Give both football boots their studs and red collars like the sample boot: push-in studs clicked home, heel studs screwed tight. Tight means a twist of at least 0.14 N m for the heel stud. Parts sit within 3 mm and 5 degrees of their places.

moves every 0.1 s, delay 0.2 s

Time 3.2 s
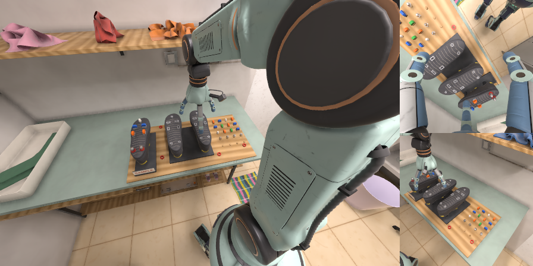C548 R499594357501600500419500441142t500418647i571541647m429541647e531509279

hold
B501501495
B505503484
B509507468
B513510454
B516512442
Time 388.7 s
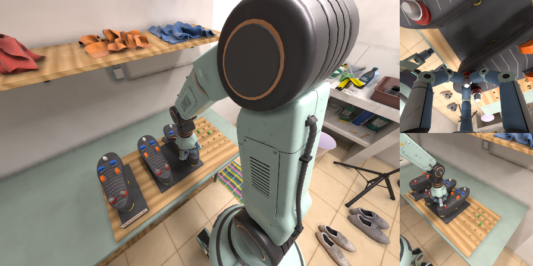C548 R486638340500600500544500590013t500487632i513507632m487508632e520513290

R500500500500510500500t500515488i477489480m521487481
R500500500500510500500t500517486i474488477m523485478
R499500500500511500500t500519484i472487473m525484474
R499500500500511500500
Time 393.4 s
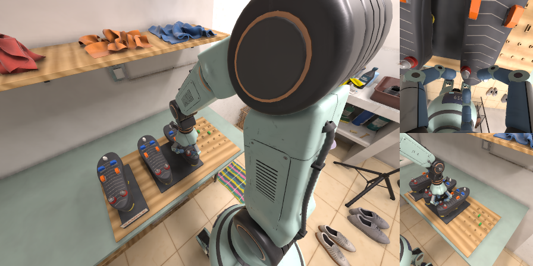C548 R488631342500600500596500528042t500471633i525515632m475514632e524511287

R513506509500506500500
R505506503500504500500
hold
R500501500
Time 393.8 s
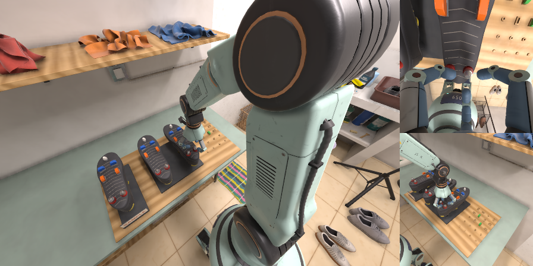C548 R495633346500600500598500520042t500471633i525515632m475514632e524512289

hold
hold
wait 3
R499505501t500507500i496497500m504498500
R499509501
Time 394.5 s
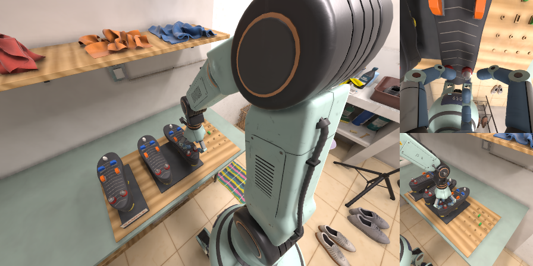C548 R495633346500600500598500519042t500471633i525515632m475514632e524512289

R499510500m504498500
R500508500t500503500i496498500m504498500
R500506500t500502500i496498500m504498500
R500503500t500502500i496498500m504497500
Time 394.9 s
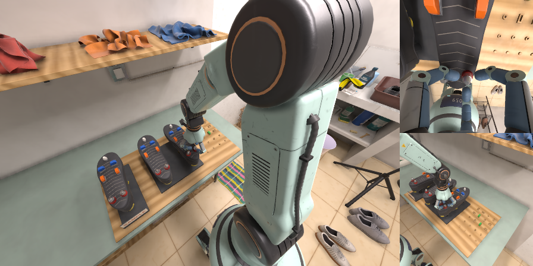C548 R494637347500600500598500519030t500478633i521512632m480512632e523513292

R500501500t500503500i496498500m504497500
Rt500503500i496498500m504497500
Rt500504500i496498500m504498500
Rt500504500i496498500m504498500
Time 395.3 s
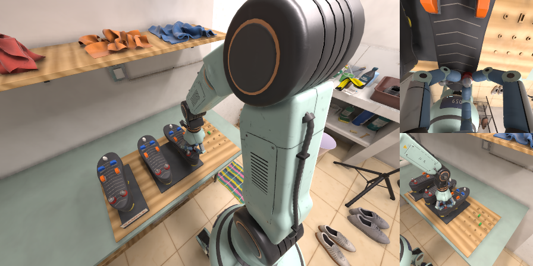C548 R494638347500600500598500519021t500481633i516510632m484509633e522513292

Rt500504500i496497500m500501500
R500500500500501500500t500504500i501500500
R500501500500505500500t500500499i499499499m502499499
R500501500500509500500t500507494i488493491m513492491
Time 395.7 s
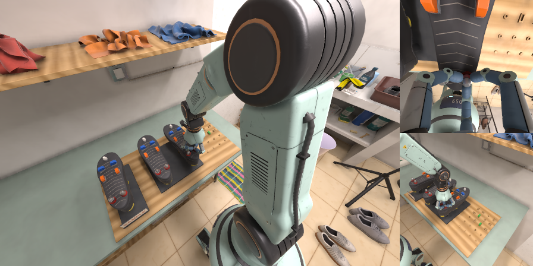C548 R494638347500600500598500519016t500485633i514508633m485509633e522513292

R500500500500510500500t500515488i478488481m522487481
R500500500500511500500t500516488i477488480m522487480
R500499500500511500500t500513490i479490483m520488483
R500499500500511500500t500515489i477489480m521487480
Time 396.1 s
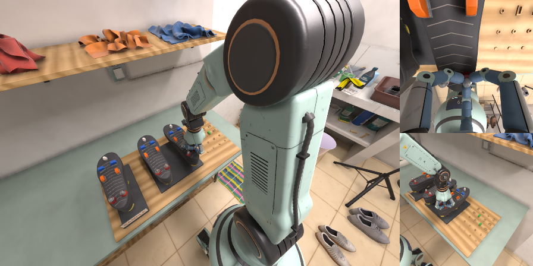C548 R495638347500600500600500504013t500486631i514507632m487508632e522513292

R500500501500511500500t500517487i474488477m523485477
R500500501500511500500t500519485i472488473m525483474
R500499500500511500500i472488474
R500499500499511500500i471489474
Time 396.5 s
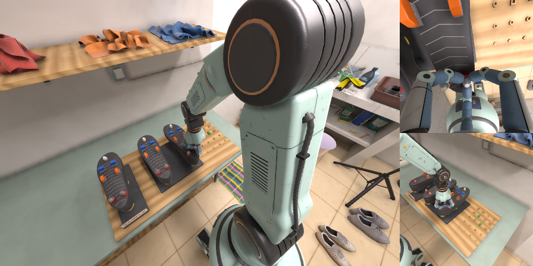C548 R495638347500600500599500487013t500486632i515505632m488509632e522513293

R500500501499511500500t500517486i472490475m522483476
R500500501500511500500t500514490i475493481m518484482
R500500501500511500500t500516488i473492478m520483479
R500500500500510500500t500518486i471491475m522481476
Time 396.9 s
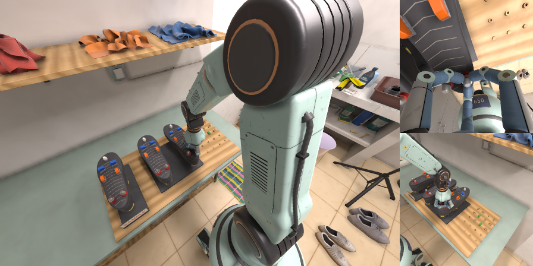C548 R495638347500600500596500471013t500487632i515505632m489510632e522513293

R500500500500511500500t500519485i470491473m523481474
R500500500500511500500
R500500500500511500500m523480474
R500500500500511500500i469492473
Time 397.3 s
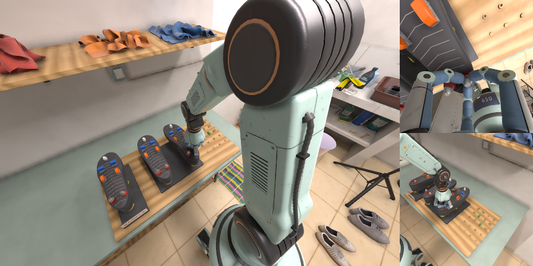C548 R495638347500600500590500456013t500487632i515505632m489510632e522513292

R500500500500511500500
R500500500500511500500
R500500500500508500500
R500500500500506500500i469493472m522479473
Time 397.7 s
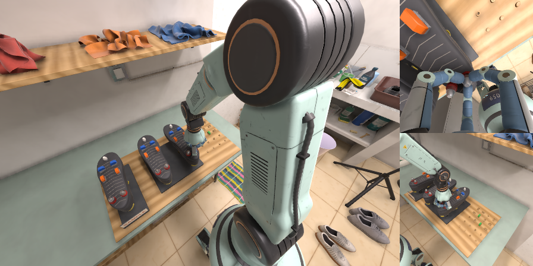C548 R495638347500600500582500442013t500487632i515505632m489510632e522513292

R500500500500505500500
R500500500500504500500
R500500500500504500500
R500500500499504500500
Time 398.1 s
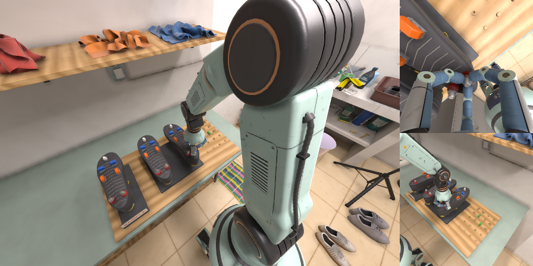C548 R495638347500600500577500437013t500487632i515505632m489510632e522513292

R500500500499504500500i468494472m522478473
R500500500500505500500
R500500500500505500500
R500500500500504500500
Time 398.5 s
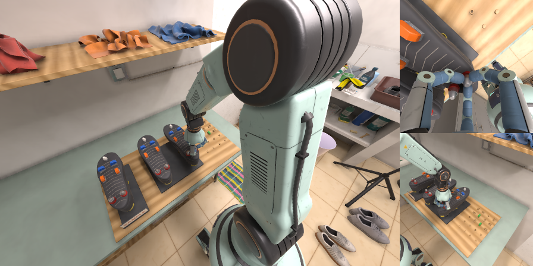C548 R495638347500600500574500433013t500487632i515506632m489510632e522513293

R500500500500504500500
R500500500500504500500
hold
R500500500500502500500t501518485i469492472m521477472
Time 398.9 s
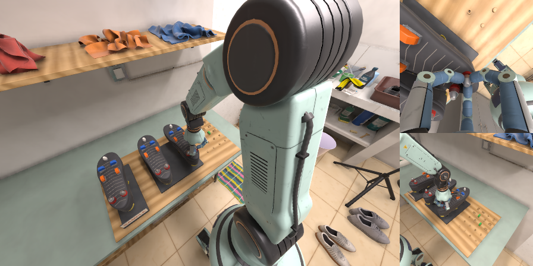C548 R495638347500600500570500429013t500487632i514507632m489509632e522513293

hold
hold
R500499500t500510493i483493488m514488488
Rt500501500i500499500m501500500
R500498500t500498500i502500500m499502500
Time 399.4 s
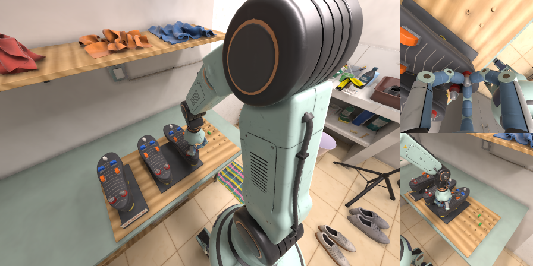C548 R495638347500600500570500428013t500487632i513508632m488509632e522513293

R500498500t500496500i504502500m497503500
R500497500t500489499i508506499m490505499
R500495500t500481502i519512506m479510505
R500490500t500481507i516510507m482508507
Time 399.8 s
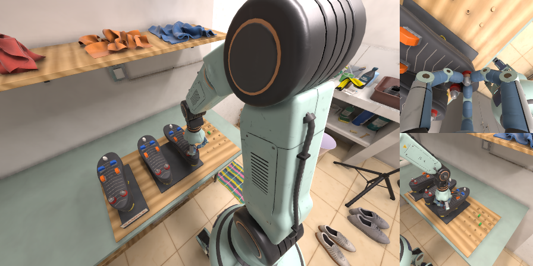C548 R495637347500600500569500428019t500483632i516508633m487511633e523513292

R500485500500499500500t500488506m488505506
R501480500500494500500
R503475501500489500500
R509467503500485500500
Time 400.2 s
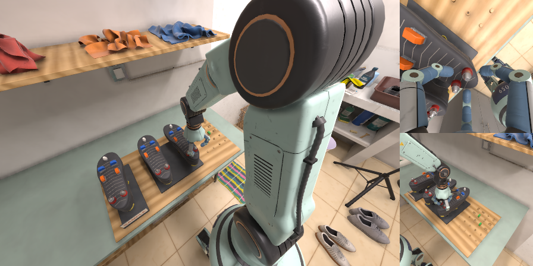C548 R495632347500600500571500429058t500463638i533519639m468519639e525511288

R517462505500482500500
R528463509500479500500
R538467513500478500500t500499501
R545476515500478500500
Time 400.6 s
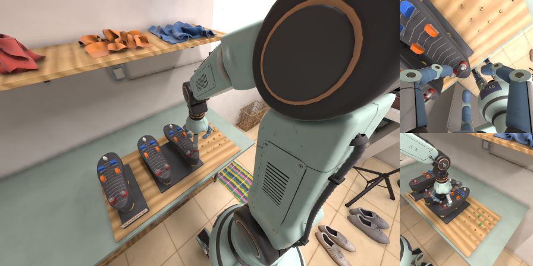C548 R500617349500600500586501449059t500463638i533519639m467519640e531508279

R548484516500478499500
R548491516500478499500
R546496516500479499500
R539501513500482499500
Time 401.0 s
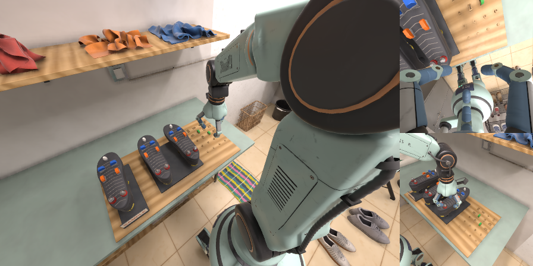C548 R520607355499600500598501480060t500462639i533519639m467519640e533508277

R529504509500485499500
R517505506501490499500
R507506503501495499500
R502504500500498499500
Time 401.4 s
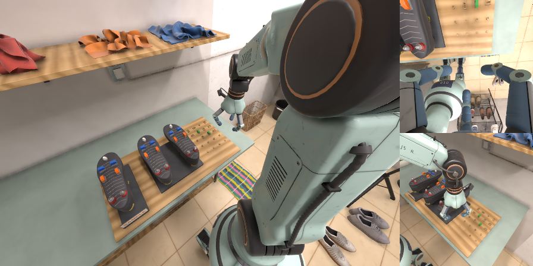C548 R536607359499600500600501506060t500462639i533519639m467519640e533508280

hold
hold
hold
hold
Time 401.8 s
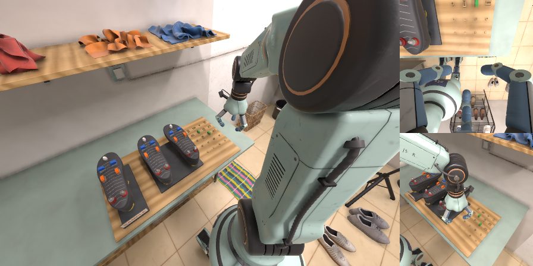C548 R537608360499600500600501509060t500462639i533519639m467519640e533509281

hold
hold
hold
hold
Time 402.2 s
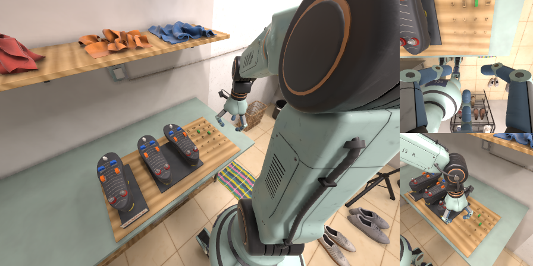C548 R537608360499600500600501509060t500462639i533519639m467519640e533509281

hold
hold
hold
hold
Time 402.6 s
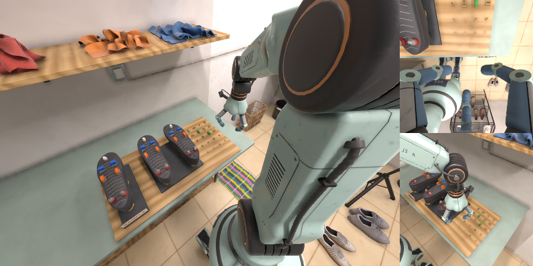C548 R537608360499600500600501509060t500462639i533519639m467519640e533509281

done
